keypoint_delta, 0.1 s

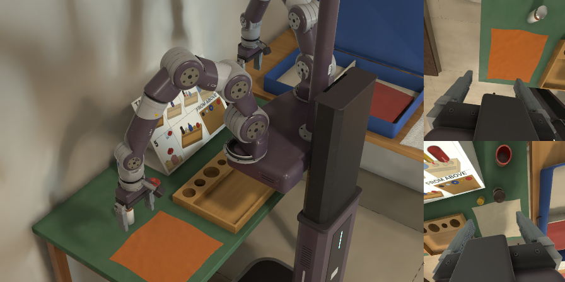R 135 1258 1996, 0 100 0, 63 0 78, 94. L -223 1254 1230, 0 100 0, 63 0 78, 94. Base. Camera 2293, 0 62 78, 100 1 0

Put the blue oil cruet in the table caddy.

R501500500 L499501509
